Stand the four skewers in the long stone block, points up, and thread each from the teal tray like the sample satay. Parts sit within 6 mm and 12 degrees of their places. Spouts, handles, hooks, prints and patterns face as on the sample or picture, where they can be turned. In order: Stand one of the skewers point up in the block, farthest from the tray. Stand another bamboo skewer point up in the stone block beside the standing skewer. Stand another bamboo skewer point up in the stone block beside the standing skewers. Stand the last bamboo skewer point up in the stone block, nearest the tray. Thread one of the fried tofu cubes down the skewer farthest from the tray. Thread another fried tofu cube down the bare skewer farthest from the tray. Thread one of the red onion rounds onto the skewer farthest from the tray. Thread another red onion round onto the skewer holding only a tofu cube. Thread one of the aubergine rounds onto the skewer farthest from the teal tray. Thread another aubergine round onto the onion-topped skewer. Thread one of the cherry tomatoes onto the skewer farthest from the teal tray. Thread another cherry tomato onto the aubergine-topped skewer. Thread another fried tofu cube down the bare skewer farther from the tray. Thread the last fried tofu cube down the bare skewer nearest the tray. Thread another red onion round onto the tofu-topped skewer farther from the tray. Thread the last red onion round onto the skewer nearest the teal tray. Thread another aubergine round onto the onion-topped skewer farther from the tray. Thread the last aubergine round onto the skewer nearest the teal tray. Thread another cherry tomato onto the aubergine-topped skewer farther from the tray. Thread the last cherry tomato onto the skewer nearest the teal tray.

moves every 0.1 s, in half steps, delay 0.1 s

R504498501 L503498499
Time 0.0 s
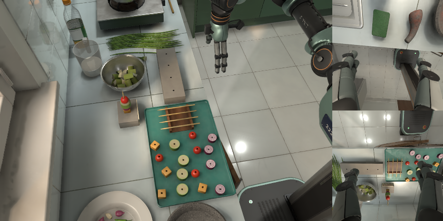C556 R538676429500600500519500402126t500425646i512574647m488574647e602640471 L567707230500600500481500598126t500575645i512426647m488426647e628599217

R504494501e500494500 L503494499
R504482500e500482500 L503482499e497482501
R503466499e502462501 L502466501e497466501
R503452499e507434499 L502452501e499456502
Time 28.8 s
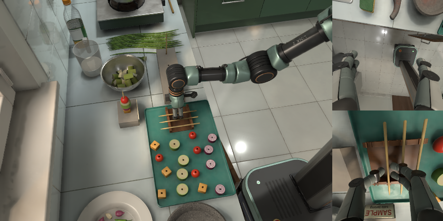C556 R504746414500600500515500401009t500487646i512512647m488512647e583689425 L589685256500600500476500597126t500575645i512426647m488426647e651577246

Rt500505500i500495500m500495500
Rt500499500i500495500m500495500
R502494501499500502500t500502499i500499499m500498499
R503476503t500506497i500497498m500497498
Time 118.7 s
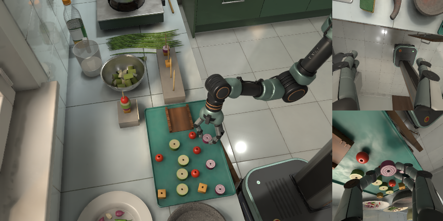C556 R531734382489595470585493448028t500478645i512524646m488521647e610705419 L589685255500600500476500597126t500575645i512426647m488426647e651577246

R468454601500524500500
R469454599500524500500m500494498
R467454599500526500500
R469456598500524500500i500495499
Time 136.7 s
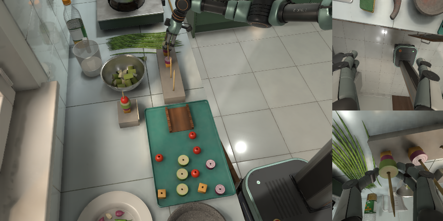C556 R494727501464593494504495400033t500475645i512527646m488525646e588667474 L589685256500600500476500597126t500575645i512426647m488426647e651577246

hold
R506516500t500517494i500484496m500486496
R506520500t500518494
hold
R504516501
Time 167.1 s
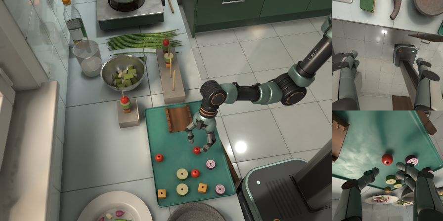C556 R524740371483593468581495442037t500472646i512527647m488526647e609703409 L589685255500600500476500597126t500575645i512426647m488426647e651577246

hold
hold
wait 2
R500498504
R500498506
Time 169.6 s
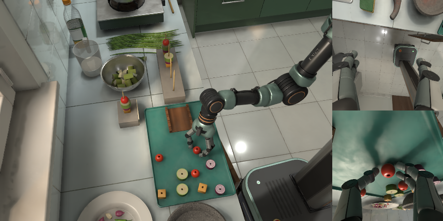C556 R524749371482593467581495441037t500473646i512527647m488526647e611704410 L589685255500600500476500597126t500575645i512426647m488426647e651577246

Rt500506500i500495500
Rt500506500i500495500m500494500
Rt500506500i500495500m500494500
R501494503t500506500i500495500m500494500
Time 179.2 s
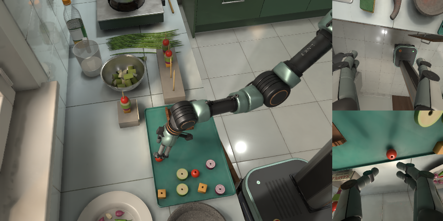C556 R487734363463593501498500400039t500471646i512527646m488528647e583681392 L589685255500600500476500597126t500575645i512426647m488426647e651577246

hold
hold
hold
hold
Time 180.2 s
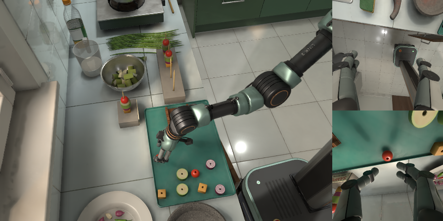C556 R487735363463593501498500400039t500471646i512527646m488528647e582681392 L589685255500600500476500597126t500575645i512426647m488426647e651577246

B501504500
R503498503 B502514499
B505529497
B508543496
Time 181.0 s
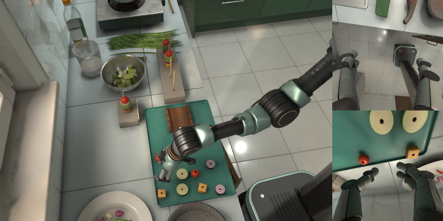C556 R488734338463593502496500400039t500471646i512527646m488528647e585681364 L589686229500600501477500597126t500575645i512426647m488426647e651577216

B507537497
B504523498
hold
hold
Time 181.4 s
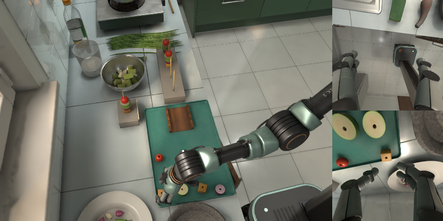C556 R489735325463593502496501400039t500471646i512527646m488528647e586681353 L589685215500600501478500598126t500575645i512426647m488426647e651577206

R503498508 B500500500
R503508508
R503518503
R501520503
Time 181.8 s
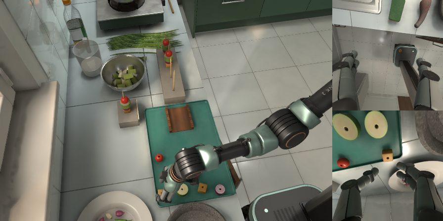C556 R489735327463593501495500400039t500471646i512527646m488528647e586681353 L589684217500600500478500598126t500575645i512426647m488426647e651577205

R501518509499502502500
R502510512
hold
hold
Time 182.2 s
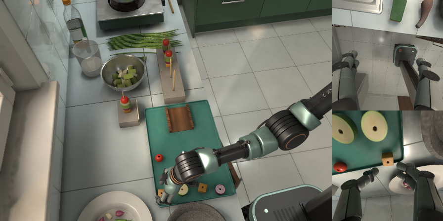C556 R489739328462593502495500400039t500471646i512527646m488528647e586682354 L589685216500600500478500598126t500575645i512426647m488426647e651577205

hold
hold
hold
R502498501
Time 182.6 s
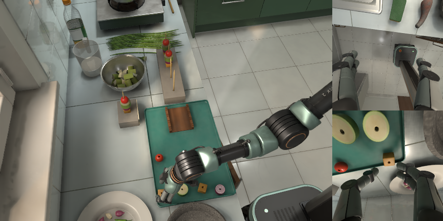C556 R489739328462593502495500400039t500471646i512527646m488528647e586682354 L589685216500600500478500598126t500575645i512426647m488426647e651577205

R502498501
hold
hold
hold
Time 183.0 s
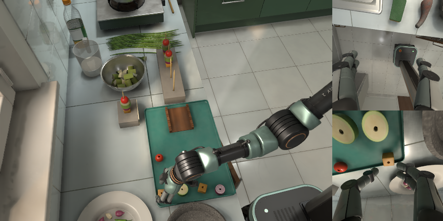C556 R489739328462593502495500400039t500471646i512527646m488528647e586682354 L589685216500600500478500598126t500575645i512426647m488426647e651577205

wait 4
R503498503
hold
hold
hold
R504514501
R504530501
R502536501
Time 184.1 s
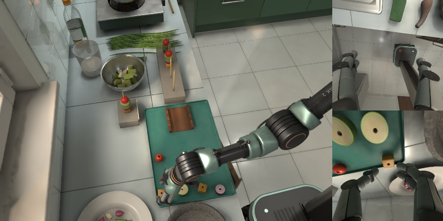C556 R489743327462593502495500400039t500471646i512527646m488528647e586682354 L589685216500600500478500598126t500575645i512426647m488426647e651577205

R502532501
R502518501
R502504501500500500500
hold
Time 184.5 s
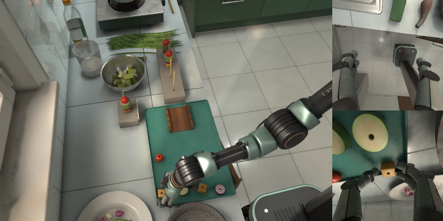C556 R489748327463593502495500400039t500471646i512527646m488528647e585681354 L589685216500600500478500598126t500575645i512426647m488426647e651577205

R503496503
hold
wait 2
R502498501t500506500i500495500m500495500
R500498500
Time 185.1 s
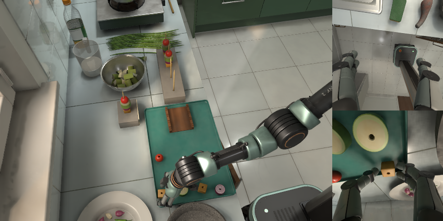C556 R489748327463593502495500400039t500471646i512527646m488528647e585681354 L589685216500600500478500598126t500575645i512426647m488426647e651577205

Rt500506500m500495500
Rt500506500i500495500m500495500
Rt500506500i500495500m500495500
R503494503t500501500m500499500
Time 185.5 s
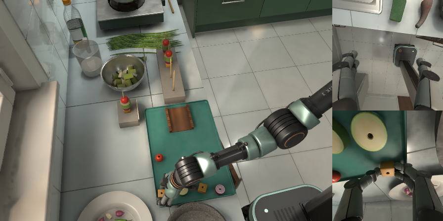C556 R489748327463593502495500400028t500477646i512522646m488523647e585681354 L589685216500600500478500598126t500575645i512426647m488426647e651577205

R503476503t500503499i500499500m500497499
R503454510t500506497i500497498m500495498
R505442530i500498499
R505440556500498500500t500507498i500496499m500495499
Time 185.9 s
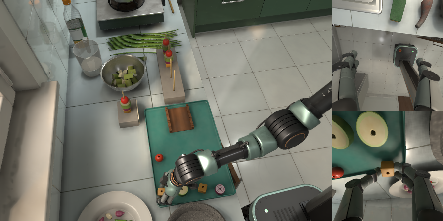C556 R489743328462593502495500400025t500479646i512521647m488521647e586682354 L589685216500600500478500598126t500575645i512426647m488426647e651577205

R507448580
R509458596t500505499
R510462605501498498500i500496499
R510462603
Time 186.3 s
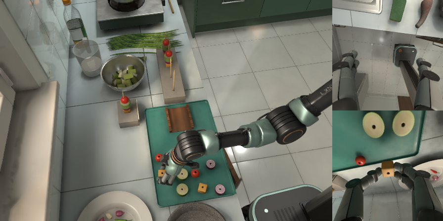C556 R490732343462593502496500400023t500481645i512521646m488521647e589688363 L589685216500600500478500598126t500575645i512426647m488426647e651577205

R509462601500498500500
R508464603
R508462604
R509462601
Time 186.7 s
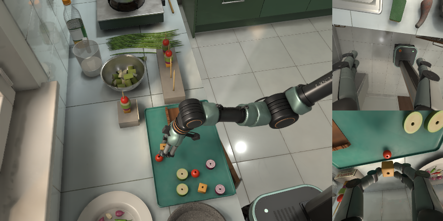C556 R492723368462593501497500400023t500481645i512520646m488521647e589691384 L589685216500600500478500598126t500575645i512426647m488426647e651577205

R511464601500498500500
R510464599
R509462601500498500500
R508462603
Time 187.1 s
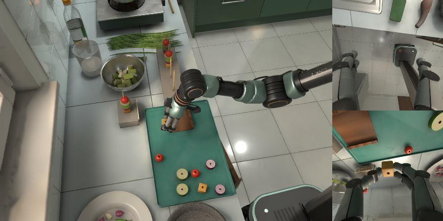C556 R494716387462593501498500400023t500481645i512520646m488520647e590689398 L589685216500600500478500598126t500575645i512426647m488426647e651577205

R510462603500498500500
R509462601
R508460603
R509462601501498498500
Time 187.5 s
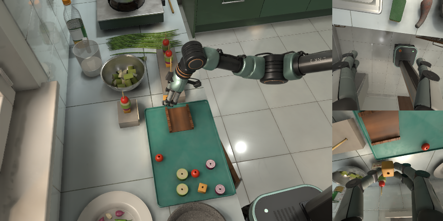C556 R495707412462593500500500400022t500481645i512520646m488520647e592679422 L589685216500600500478500598126t500575645i512426647m488426647e651577205

R510466599
R511466601500498500500
R511470601
R511476606
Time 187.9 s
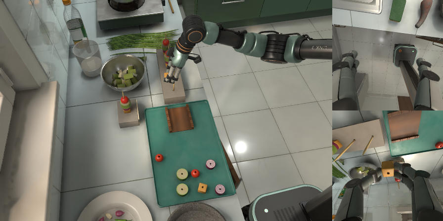C556 R497700434463593499501500400022t500481645i512520646m488520647e595668435 L589685216500600500478500598126t500575645i512426647m488426647e651577205

R510484603500498500500
R510490599
R508494581
R507498557
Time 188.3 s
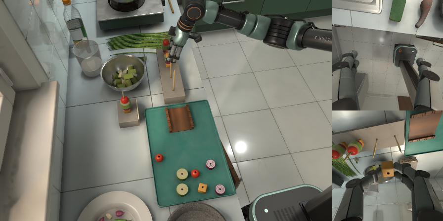C556 R499698454463593499502499400022t500481645i512520646m488520647e596662440 L589685216500600500478500598126t500575645i512426647m488426647e651577205

R506498528
hold
R503496499
hold
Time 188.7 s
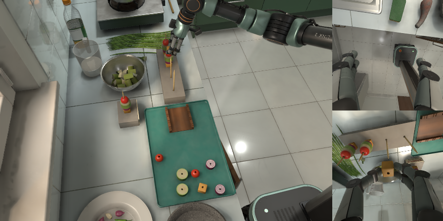C556 R499698462463593499502500400022t500481645i512520646m488520647e596659441 L589685216500600500478500598126t500575645i512426647m488426647e651577205

hold
hold
R503498497
R502498494
hold
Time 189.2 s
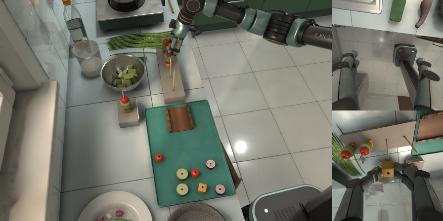C556 R499698461463593499502500400022t500481645i512520646m488520647e596660441 L589685216500600500478500598126t500575645i512426647m488426647e651577205

R503496499499498502500
hold
hold
hold
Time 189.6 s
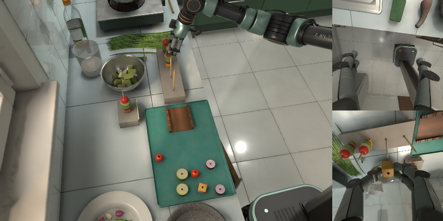C556 R499698461463593498503500400022t500481645i512520646m488520647e596659441 L589685216500600500478500598126t500575645i512426647m488426647e651577205

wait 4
R505512498503500499500
R505526498504500500500
R503532499
R503528499
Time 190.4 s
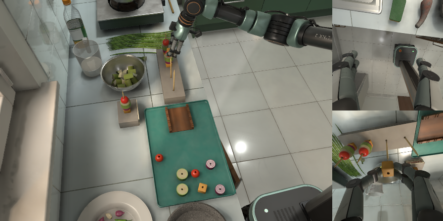C556 R499702461463593500503501400022t500481645i512520646m488520647e597661441 L589685216500600500478500598126t500575645i512426647m488426647e651577205

R503526499
R503522499
hold
R504504500
